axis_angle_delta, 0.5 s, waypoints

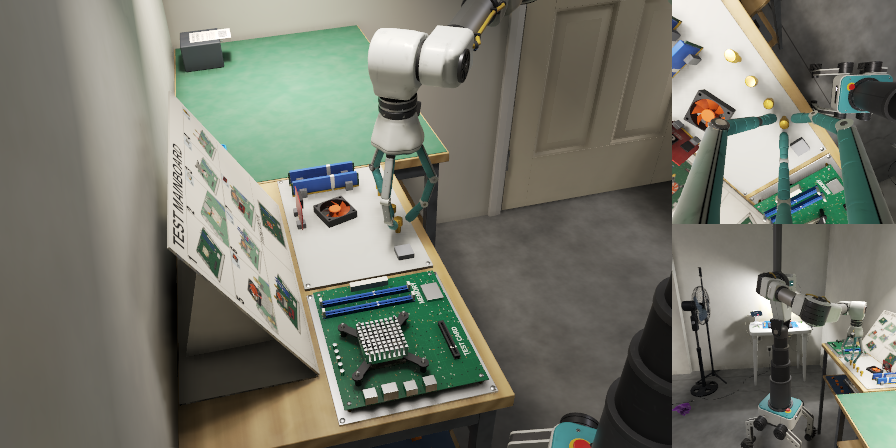R 477 -45 32, 0 -1 -100, -85 52 0, 26, tips 0 -19 200, 17 9 199, -17 10 199. Camera 211 796 681, 33 -73 -60, -92 -38 -6

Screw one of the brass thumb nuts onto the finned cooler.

position: 0.0 0.0 -0.5; rotation: 0.46 -0.85 0.26 0.1; gripper: 2.6; thumb: 0.0 0.0 0.0; index: 0.0 0.0 0.0; middle: 0.0 0.0 0.0
